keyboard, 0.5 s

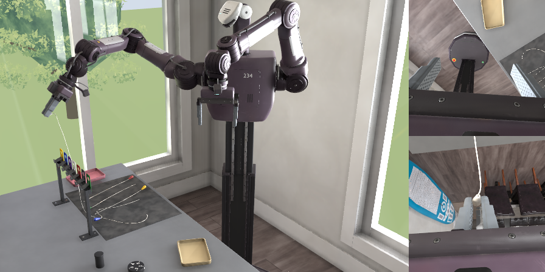R -602 559 1656, -54 76 -36, 56 1 -83, 13. L 44 544 1506, 0 100 0, -99 0 11, 110. Camera 1049, 0 37 93, 100 0 0

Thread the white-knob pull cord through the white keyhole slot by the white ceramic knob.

R> d39 r21 w42 i2 q10 l4 x3
